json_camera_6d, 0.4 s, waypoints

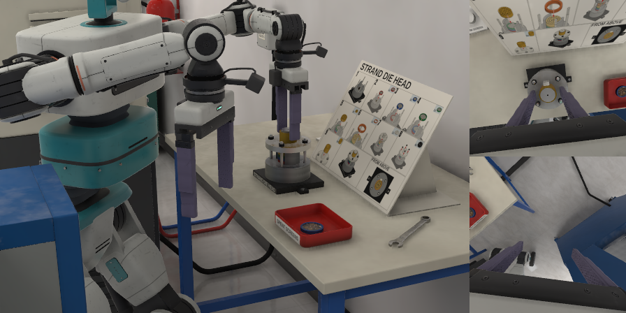R -44 63 1304, 2 95 32, -40 30 -86, 128. L 133 -63 1944, 2 94 33, 37 30 -88, 62. Base. Camera 706, -2 -95 -32
{"right": {"position": [-0.044, 0.063, 1.304], "rotation": [0.914, 0.115, -0.388, -0.405, 0.304, -0.863], "gripper": 0.128}, "left": {"position": [0.133, -0.063, 1.944], "rotation": [0.930, -0.140, 0.341, 0.368, 0.298, -0.881], "gripper": 0.062}, "base": [0.000, 0.000, 0.000]}

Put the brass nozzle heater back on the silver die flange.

{"right": {"position": [-0.044, 0.063, 1.304], "rotation": [0.914, 0.115, -0.389, -0.405, 0.304, -0.862], "gripper": 0.128}, "left": {"position": [0.110, -0.122, 1.899], "rotation": [0.930, -0.139, 0.341, 0.368, 0.297, -0.881], "gripper": 0.062}, "base": [0.000, 0.000, 0.000]}
